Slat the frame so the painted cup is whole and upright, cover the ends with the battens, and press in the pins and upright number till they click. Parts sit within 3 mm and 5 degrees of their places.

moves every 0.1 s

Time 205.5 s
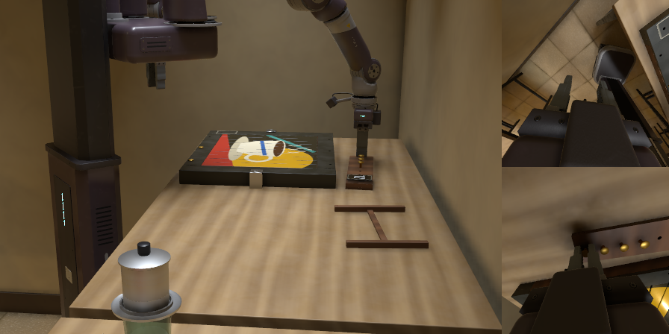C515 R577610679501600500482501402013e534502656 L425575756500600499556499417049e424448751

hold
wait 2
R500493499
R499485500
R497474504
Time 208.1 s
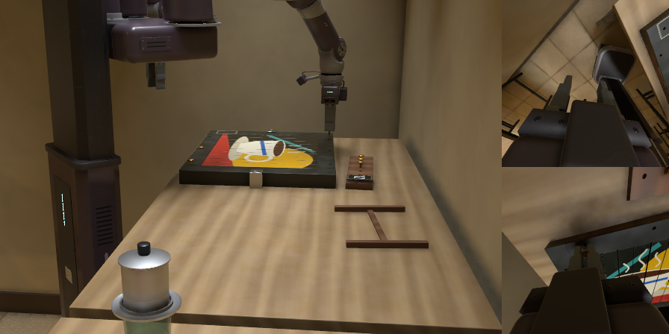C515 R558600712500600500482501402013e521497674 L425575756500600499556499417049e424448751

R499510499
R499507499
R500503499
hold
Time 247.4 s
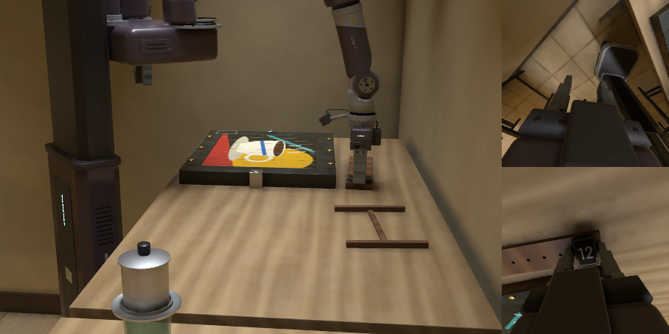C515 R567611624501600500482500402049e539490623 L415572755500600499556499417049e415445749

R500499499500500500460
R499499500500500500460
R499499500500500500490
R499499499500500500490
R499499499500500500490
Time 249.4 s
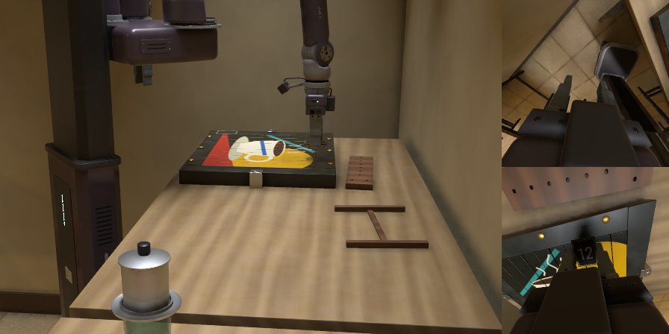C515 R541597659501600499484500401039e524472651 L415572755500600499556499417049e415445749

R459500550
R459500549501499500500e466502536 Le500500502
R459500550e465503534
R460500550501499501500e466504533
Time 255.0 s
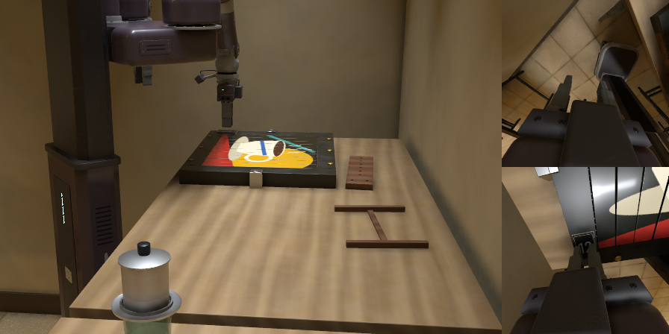C515 R482601737499600502489502401004e477490693 L415572755500600499556499417049e415445750

R499499499500500500485
hold
R499503499
R499507499500500499500
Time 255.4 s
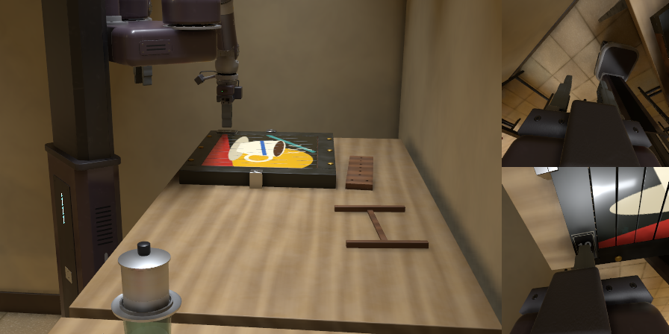C515 R482603738499600501489501401000e477491693 L415572755500600499556499417049e415445750

R500510499
R500511498
R500510499
R500511498
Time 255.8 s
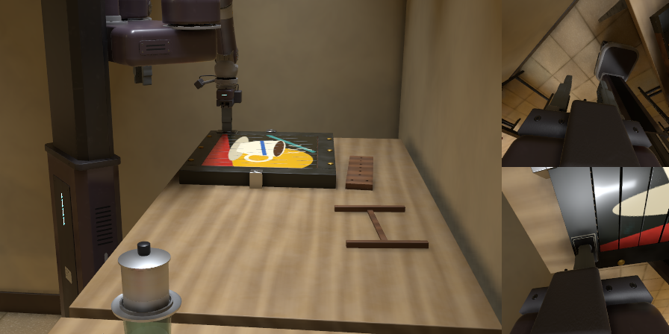C515 R482605738500600502489502401000e476494693 L415572755500600499556499417049e415445750

R500512498
hold
R500511498
hold
hold
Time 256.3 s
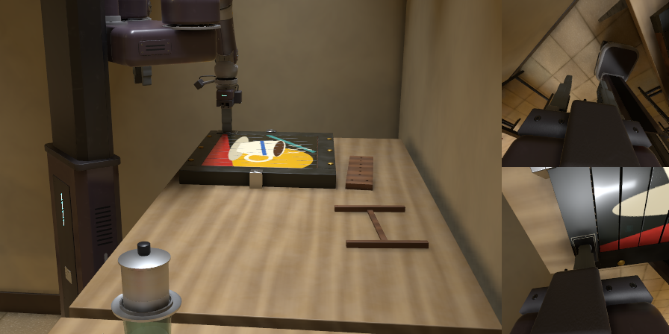C515 R482606738500600501489501401000e476495693 L415572755500600499556499417049e415445750

R500507498
R500500498500500500510
R500488498500500500506
R500474498500500500518
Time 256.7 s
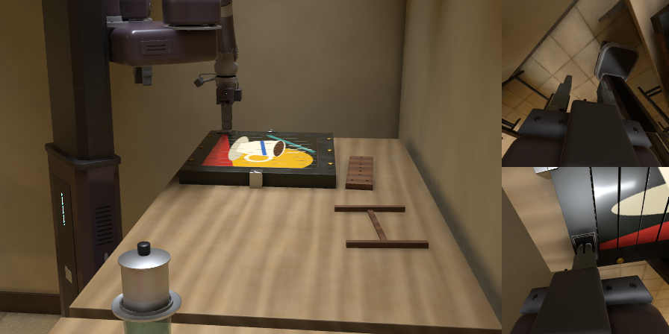C515 R482602738500600501490501401005e476492693 L415573756500600499556499417049e415445750

R500462498
R500458497500500500524
R500463497
R500472499500500500506
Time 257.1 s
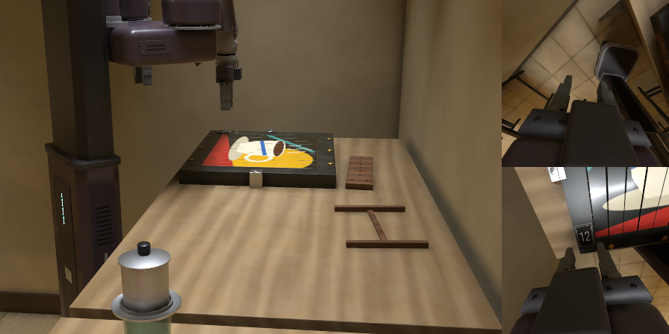C515 R482586737501600502490502401050e476478691 L415572755500600499556499417049e415445750

R500480500
R500488499
R500494498
hold
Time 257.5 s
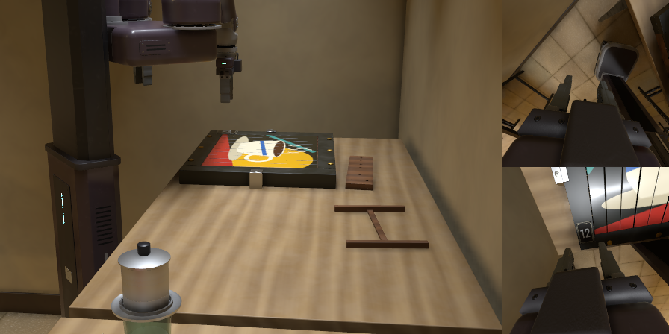C515 R482582737500600502490502401050e476473690 L415572755500600499556499417049e415445750

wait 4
R499499499
hold
hold
hold
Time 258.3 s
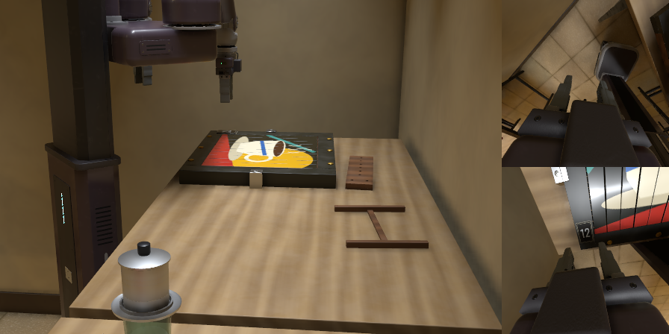C515 R481582737500600502490502401050e476473690 L415572755500600499556499417049e415445750

hold
hold
hold
hold
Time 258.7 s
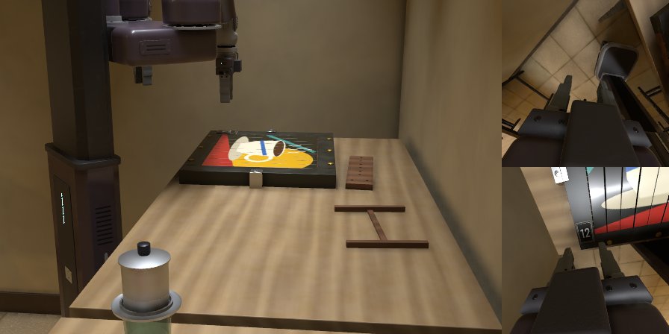C515 R481582737500600502490502401050e476473690 L415572755500600499556499417049e415445750

hold
hold
hold
hold
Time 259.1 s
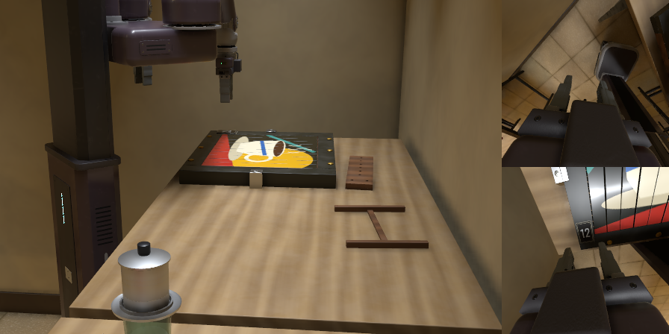C515 R481582737500600502490502401050e476473690 L415572755500600499556499417049e415445750

done
